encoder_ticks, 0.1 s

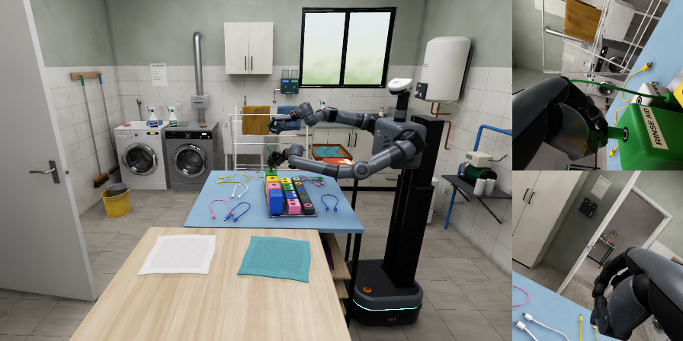R joints 95 37 -75 79 40 -70 82, 766 -7 365, 44 3 -90, 89 -16 43, 0, tips 17 43 107, 25 54 108, 6 44 69, -13 41 61. L joints 56 12 -14 48 -109 49 90, 762 -44 160, 62 -19 -76, -7 95 -30, 0, tips 16 -39 122, 24 -56 124, 6 -50 124, -13 -48 121. Torso joints 704. Base. Camera 958 1625 736, -6 -94 -34, -100 6 0
3125,2474,1197,2942,2508,1257,2983,0,17,43,107,25,54,108,6,44,69,-13,41,61,2685,2185,1885,2598,802,2603,3075,0,16,-39,122,24,-56,124,6,-50,124,-13,-48,121,704,0,0,2048

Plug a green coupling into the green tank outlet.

3125,2467,1195,2928,2510,1264,2978,0,17,44,107,24,53,108,6,44,68,-13,41,62,2692,2174,1887,2550,812,2597,3042,0,18,-42,121,24,-53,124,6,-49,124,-13,-48,121,704,0,0,2048
